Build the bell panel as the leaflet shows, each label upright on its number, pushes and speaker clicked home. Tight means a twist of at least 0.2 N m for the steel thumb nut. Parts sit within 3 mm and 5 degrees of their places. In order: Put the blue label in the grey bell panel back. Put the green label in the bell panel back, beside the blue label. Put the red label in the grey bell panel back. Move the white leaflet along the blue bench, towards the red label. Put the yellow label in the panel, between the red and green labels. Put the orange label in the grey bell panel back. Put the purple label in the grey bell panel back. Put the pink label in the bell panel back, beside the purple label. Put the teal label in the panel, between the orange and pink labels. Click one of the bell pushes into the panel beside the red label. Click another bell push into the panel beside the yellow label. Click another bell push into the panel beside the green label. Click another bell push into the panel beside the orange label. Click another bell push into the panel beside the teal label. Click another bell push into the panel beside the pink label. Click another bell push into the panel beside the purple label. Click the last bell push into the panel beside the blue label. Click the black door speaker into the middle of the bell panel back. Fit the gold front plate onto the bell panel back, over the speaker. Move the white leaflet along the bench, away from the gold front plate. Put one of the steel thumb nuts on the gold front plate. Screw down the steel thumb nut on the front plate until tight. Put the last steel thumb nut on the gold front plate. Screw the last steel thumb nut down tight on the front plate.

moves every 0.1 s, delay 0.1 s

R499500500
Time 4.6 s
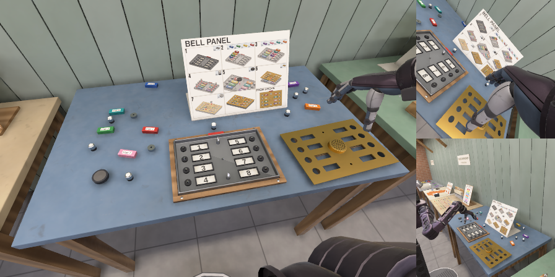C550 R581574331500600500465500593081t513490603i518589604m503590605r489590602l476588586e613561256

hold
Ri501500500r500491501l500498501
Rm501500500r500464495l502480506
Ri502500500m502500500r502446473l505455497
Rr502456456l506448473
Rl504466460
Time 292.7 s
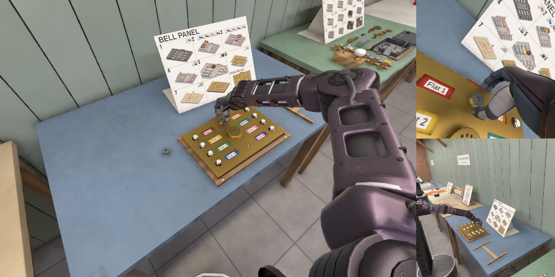C550 R516630388499600503456497590038t513511604i520562605m505562605r492534555l482533550e565556320

R498503496498484499500t501513498i500496499m500497499r500500499l500500499
R498503496498485499500t499499500i501505500m500504501r500500501l500500501
R499502497499490500500t499499501
Rt499497501i500504501m500504501
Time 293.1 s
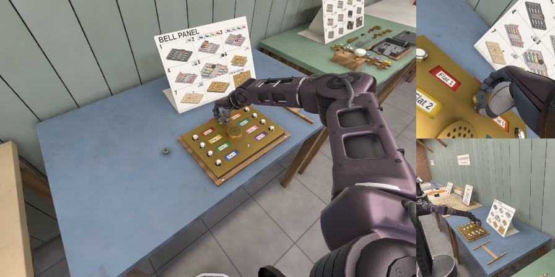C550 R515631387500600500439500579030t513518604i520560605m505560604r492534555l482533550e565558320

hold
Rt500506500i500496500m500496500
R499499498i500495500
Rt500506500i500495500m500495500
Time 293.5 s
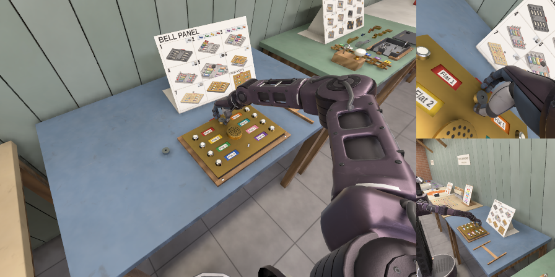C550 R515631386500600500437500578031t512518605i520561605m505561605r492534555l482533550e565559320

Rt501500500i500495500m500496500
Ri500495500m500496500
Ri500495500m500495500
Ri500495500m500496500
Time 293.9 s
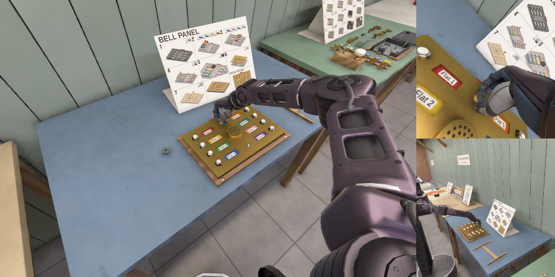C550 R515631386500600500437500578025t513518605i520555605m505556605r492534555l482533550e565559320

Rt500501500i500495500m500496500
Ri500499500m500495500
Rm500495500
Rt501512497i499494498m500497498l500500499
Rt502520495i498490497m500494497r500500497l501500498
R500499498500501500500t502518495
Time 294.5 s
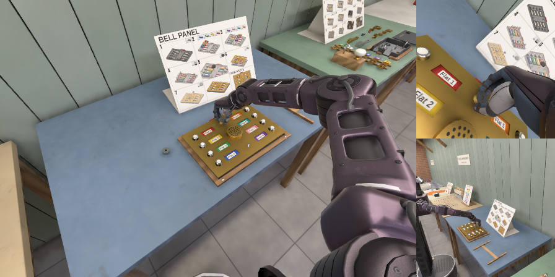C550 R515631386500600500437500578020t513519605i520552606m505551605r492534555l482533550e565558320

R499499499500507500500t502519495i498489497m500493497l501500498
R499499499500513500500i498489496r500500498l500500498
R499499499500516500500r500500498l500500498
R499499499500517500500t503520494i498489496m499492496r500500498l500500498
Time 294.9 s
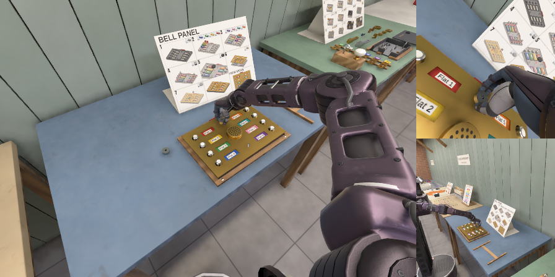C550 R515632386500600500446500584019t511520604i520551606m506551605r492534552l482533547e565557320

R500499499500518500500t504519495i499490496r500500498l500500498
R500499499500519500500r499500498
R500499499500518500500t507518495r499500498l500501498
R499498499500517500500
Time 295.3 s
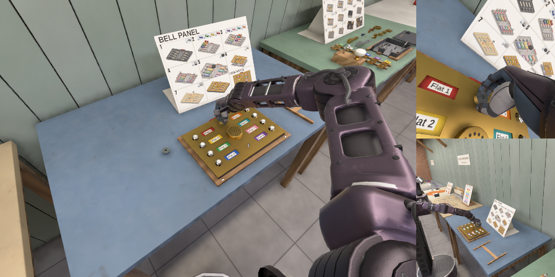C550 R515632386500600500467500594017t509520604i521550605m505550604r492534549l482533545e563555321

R499498499500512500500t509521494i497490497r500501499
Rt510523493i497489496m500491496r500501499l500501499
Rt511526491i496488495m499490495
Ri497487495r500501499
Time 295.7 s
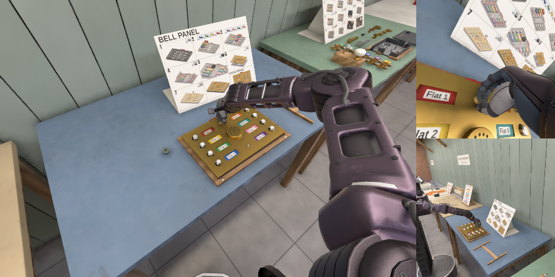C550 R515632386500600500480500598017t508521604i521550605m506550604r492535548l482534543e562556321

Rt512526491m499490495
R499498499500504500500r500501499
R499499499500510500500
R498499499500515500500
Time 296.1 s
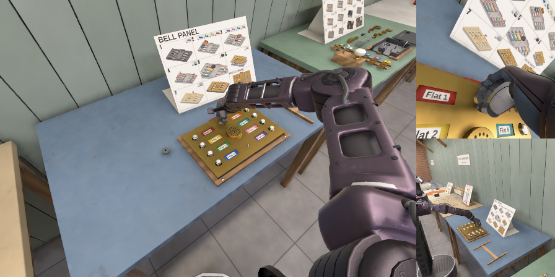C550 R515631386500600500482500598016t508521604i521550605m505550604r492536547l482535543e562556321

R498499499500517500500t513526491r500501500
R498499499500518500500
R498499499500519500500
R498499499500519500500t515526490i496487494
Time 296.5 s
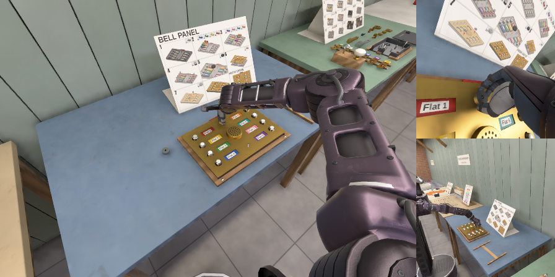C550 R516632387500600500503500600016t508521604i522550605m505550604r492536547l482535543e560557322

R498499499500519500500
R498499499500515500500
Rt517527490
hold
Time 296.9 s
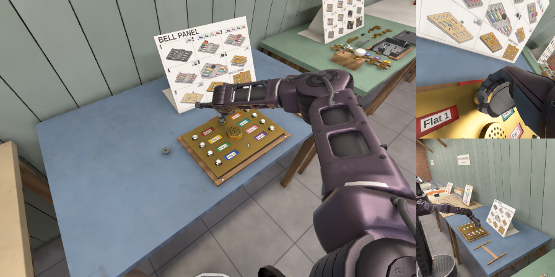C550 R516632386500600500524500597016t507521604i521549605m505550604r492536547l482535543e556558323

hold
R498498499t510514497i498493498m500495498
Rt499500500i500499500m500499500
Rt500498500i500502500m500502500
R498498499t501496500i500504500m500504500
Rt504492500i500512500m500510500r500500501l500500501
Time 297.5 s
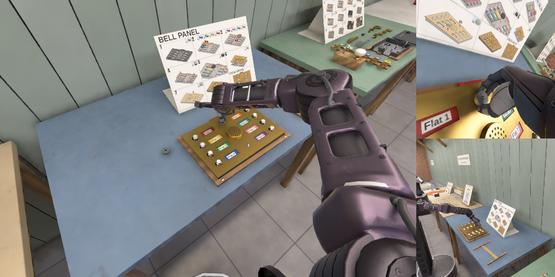C550 R516631386500600500525500597019t505519604i521550605m505552605r492536547l482535543e556558323

Rt506493500i499512500m500511500r500500503l500499503
Rt505497500i499508500m500508500r500499503
Rt503502500m500503500r500498506l501499504
Rl500500503
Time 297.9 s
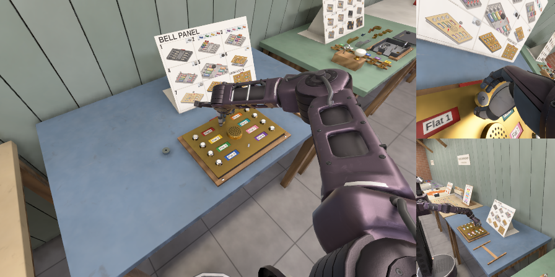C550 R515631387499600500526500597038t511512604i520562605m505563605r492536549l481534545e556558323

Rr500500503
Rt501501500r500500502l500500501
Rl500500501
hold
Rr500499501
Rl501499501
hold
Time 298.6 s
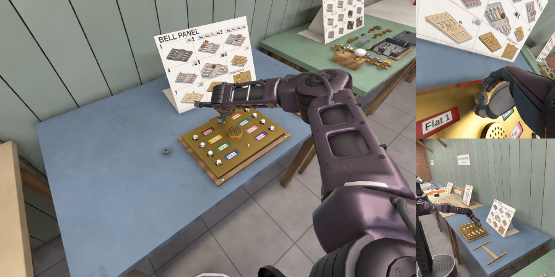C550 R516631386500600500526500597035t512515604i520563605m505563605r492534556l482533550e556558323

hold
R500499499500483499500
R499499499500465499500e520494494
R500499498500454500500
R500500497500453501500
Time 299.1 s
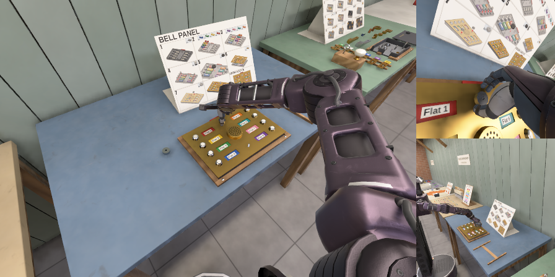C550 R516631386501600500498500600035t512515604i520563605m505563605r492534556l482533550e560557322

R500499498500458501500
R499498499501463500500
R499498500501469500500
R499499500501479501500
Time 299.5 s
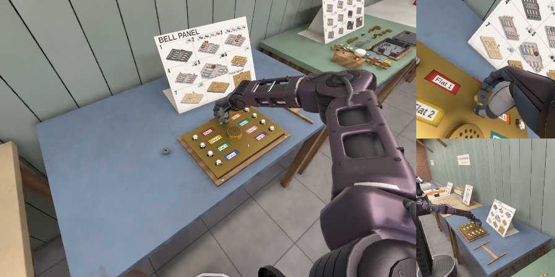C550 R515632386501600500448501585035t512515604i520563605m505563605r492534556l482533550e564556320

hold
R499499498
hold
hold
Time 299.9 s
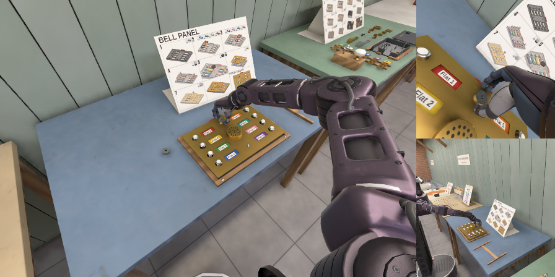C550 R515632386500600500437500578035t512515604i520563605m505563605r492534556l482533550e565559320

Rt500504500i500495500m500496500
hold
Rt500504500i500495500m500496500
Rt500499500i500495500m501496500
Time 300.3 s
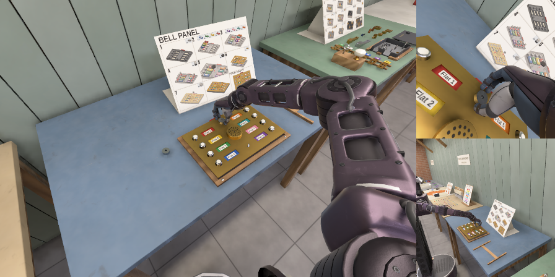C550 R515632386500600500437500578029t513517604i520558605m505560605r492534556l482533550e565559320

Ri500495500m501496500
Ri500495500m500496500
Ri500495500m500496500
Ri500495500m500496500
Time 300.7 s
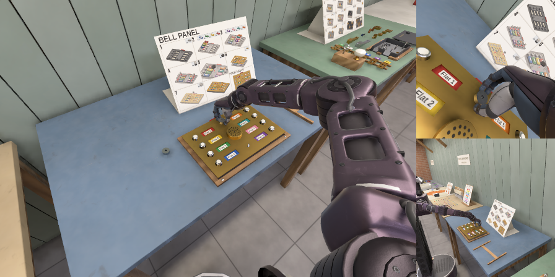C550 R515632386500600500437500578025t512516604i520553605m505555605r492534556l482533550e565559320

Ri500499500m500496501
Rm500496500
Rm500495500
Rt501506500i499495499m500498499
Rt501516497i498491497m499494497r500500498l500500498
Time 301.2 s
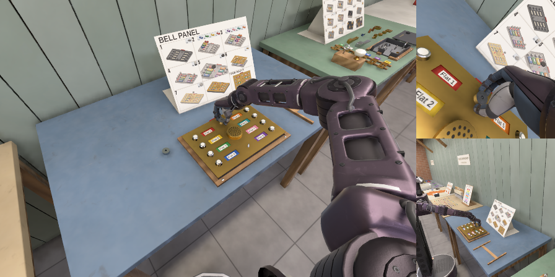C550 R515632386499600500437500578023t512516604i520552606m506551606r492534556l482533550e565559320

Rt502524493i498487495m499490494
R500500498500501499500t502522494r500500497l501500498
R500499499500507499500t502516496i498490497m500492496l501500498
R500499498500513500500r500500498
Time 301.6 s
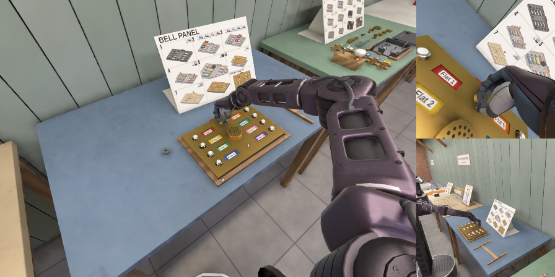C550 R515632386500600500438500578018t511519604i521550605m505550605r492533553l483533548e565559320

R500499498500517500500t503519495i497489496m499491496r500500498l500500498
R500500499500518500500t504519495r500500498l500500498
R501499499500518500500t505521494i498488495m499489495r500500498
R501499499500518500500t506523492i498487495m500488494r500500498l500500498
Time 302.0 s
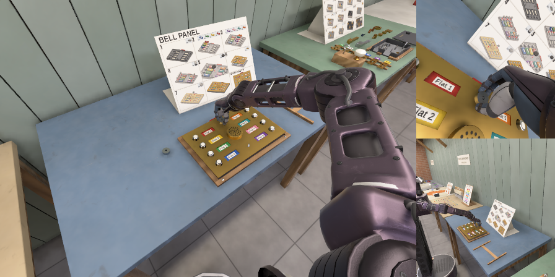C550 R515632386500600500456500590018t510519604i520549605m505551605r492533551l482533545e564556320

R501499499500518500500i498488495m500487494r500500498l500501498
R501499499501518500500t506523493r500501498
R501499500501512500500
hold
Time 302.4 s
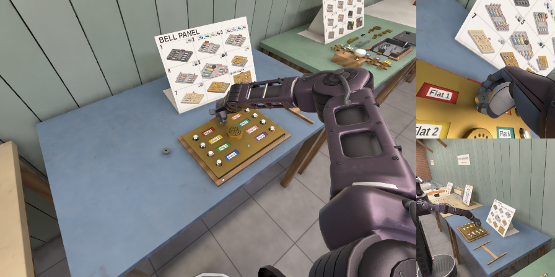C550 R515632386499600500477499597017t509520604i521548605m506552605r492534548l482534543e563556321

R502499499t509523493i497490496r499501499l500501500
hold
Rt510523492
Rt505512497i498495498m499492497
R502498499t499500500i501500500m500499500r501500500l500499500
Rt500498500i500502500m500502500
Rt500496500i500504500m500504500
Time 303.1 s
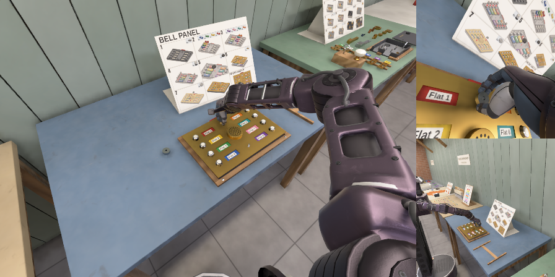C550 R515632386499600501478499598019t508519604i521549605m506553606r492535548l482535543e563556321

Rt501492500i500513500m500510499r500500502l500500501
Rt503494500i500514499r500498503l500500501
Rt503499501i499511500r499499505l501499504
Rt503502501i499504500m499502500r499500503l500499503
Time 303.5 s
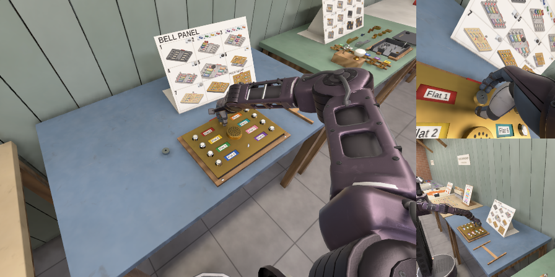C550 R516631386500600501479499598035t509513604i521560605m506562605r492534549l482534544e563556321

Ri499499500r500500502
Rt501502500i499498500r500500502l500500501
Rt501501500l501500501
R499499499r500500502l501500501
Rl500500501
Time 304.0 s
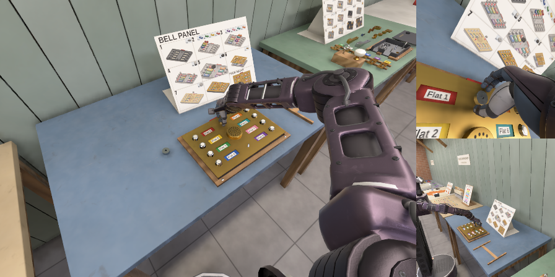C550 R515631386500600500479499598035t512515605i520563605m505564605r492533554l482533548e563556321

Rr500500501l500500501
Rl500500502
hold
Rr500500501
R499498499
R499489499
R498481498t500499500i500502500m500501500
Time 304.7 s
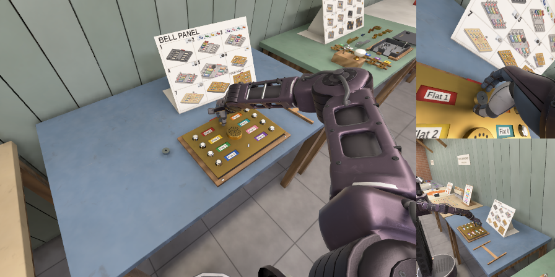C550 R515631386500600500479500598035t512515605i520563605m505564605r492533556l482533550e563556321

R491479493500496500500
R482484487500491500500
R472491482500486500500
R466496478500482499500
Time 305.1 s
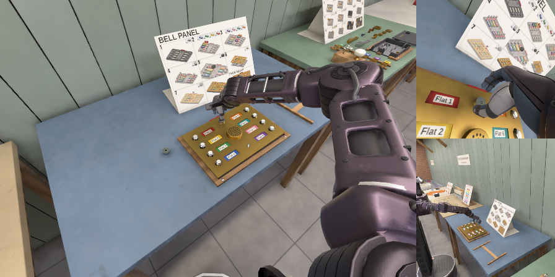C550 R511625384500600501472499596037t512515605i520565605m505565605r492533556l482533550e564553320

R463499476500480499500
R462499475500480500500
R461499475500480500500
R462499475499480500500
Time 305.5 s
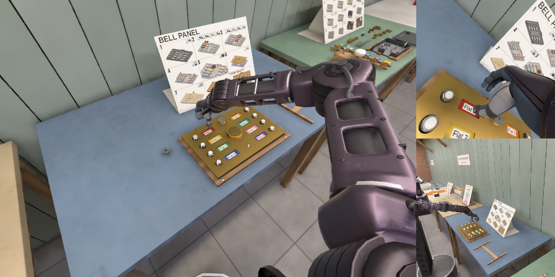C550 R497624375500600501449500586038t512514605i520565605m505565605r492533556l482533550e561552321

R461499475499480500500
R462499475500480501500
R462500476500480501500
R462501475500480500500
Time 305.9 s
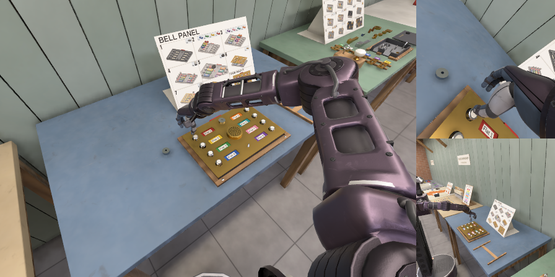C550 R483624366500600500428500569038t512514605i520565605m505565605r492533556l482533550e556552323

R462504476500480500500
R463508476500481500500
R469513480500484500500e473500503
R477515484500488500500
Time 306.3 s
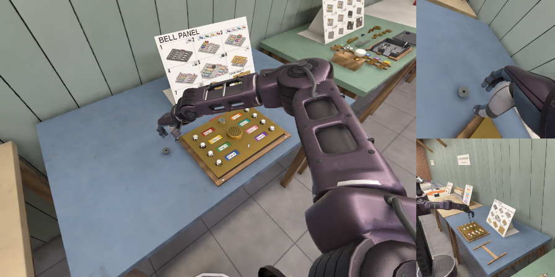C550 R469626358500600500412500548038t512514605i520565605m505565605r492533556l482533550e547554325

R488510492500493500500
hold
hold
hold
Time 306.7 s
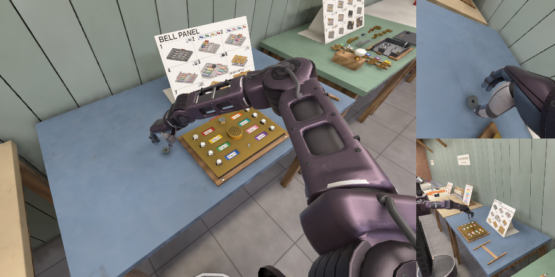C550 R464629355500600500409500540038t512514605i520565605m505565605r492533556l482533550e541554325

hold
R501508497
R502516496t500505500i500496500m500495500
R502521496
R501519497t500505500i500496500m500495500
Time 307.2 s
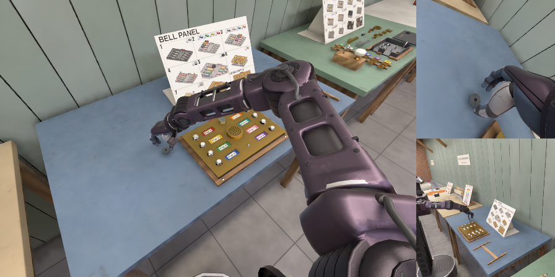C550 R465632354500600500409500541036t512515605i520564605m505564605r492533556l482533550e541556325

R500512498t500505500i500496500m500495500
Rt500504500i500496500m500495500
Rt500505500i500496500m500495500
Rt500505500i500496500m500495500
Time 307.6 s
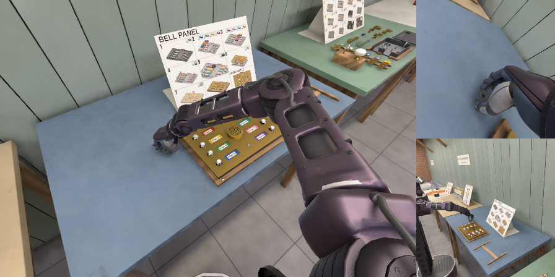C550 R465637354500600500409500541024t512521605i520559605m505557605r492533556l482533550e540559325

Rt500499500i500496501m501500500
Rt500503499i501500500m500498499
Rt501509497i500498499m500496498r500500499l500500499
Rt502515496i499496498m500493498r500500497l500500498
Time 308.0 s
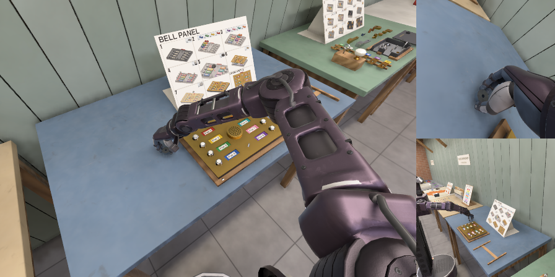C550 R465637354500600500409500541022t512521605i520556606m505556606r492533556l482533550e540559325

Rt501515495i499494498m500493497l501500498
Rt501514496i499493498m500492497l501500498
Rr500500498l501500498
R500492499r500500498
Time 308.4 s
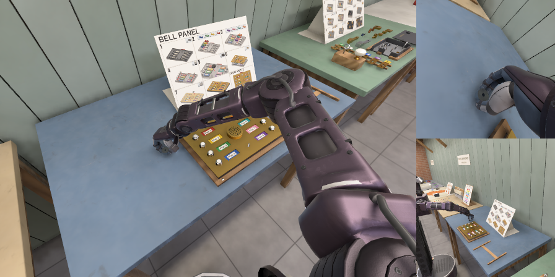C550 R465637354500600500409500541019t513524604i520556605m506555605r492533553l483533548e540559325

R500478499r500500498l500500498
R505469499501501500500
R516469499501504500500r500500498l500500498e521477500
R532475500500507500500e533478496
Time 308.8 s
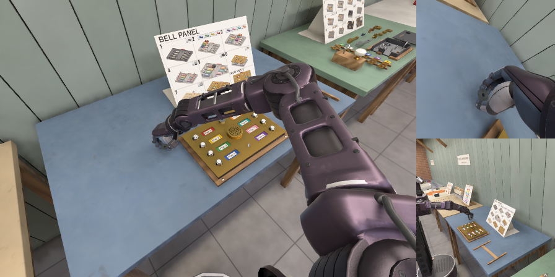C550 R466631354500600500409500541019t513524604i520556605m506555605r492533551l482533546e542555325

R548483500500511500500
R559491500499513500500r500501498l500501499
R563495500500515500500
R563498500500515500500
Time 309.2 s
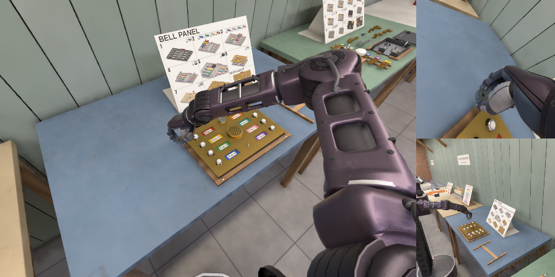C550 R482624354500600501415499552019t513524604i520556605m506555605r492533549l482533544e558549322

R562499500500515499500e550500477
R563500501499514499500
R563499501500514500500r499501499l500501499
R564501500500514500500
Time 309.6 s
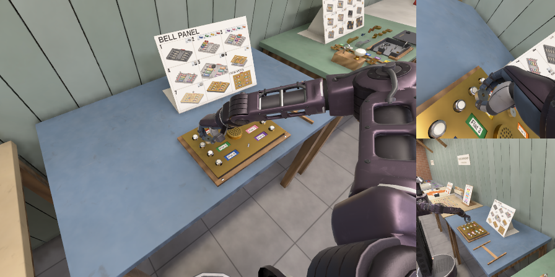C550 R506624355500600501427499568019t513524604i520556605m506555605r492534548l482534544e578550314

R564500501500515500500
R557501501499513499500
R545503500500510499500
R528504500500507499500r500501500
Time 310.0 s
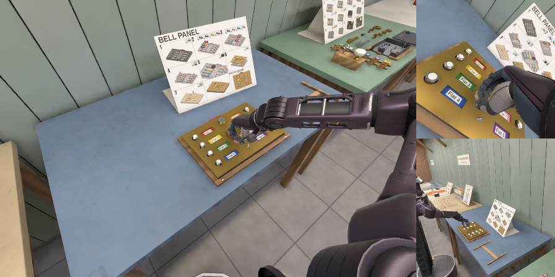C550 R530624356499600500441499580019t513524604i520556605m506555605r491535547l482535543e593552301

R512503500
hold
hold
hold
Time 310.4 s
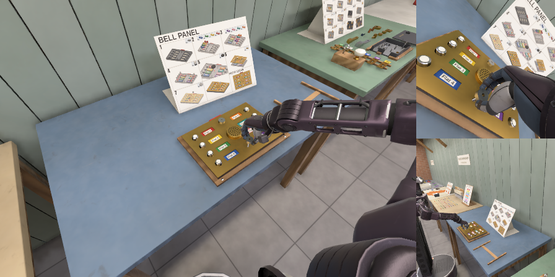C550 R537625356500600500446500584019t513524604i520556605m506555605r491536547l482535543e597553297

hold
hold
hold
R499500500
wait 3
R500504499501500501500
R500508499502500501500
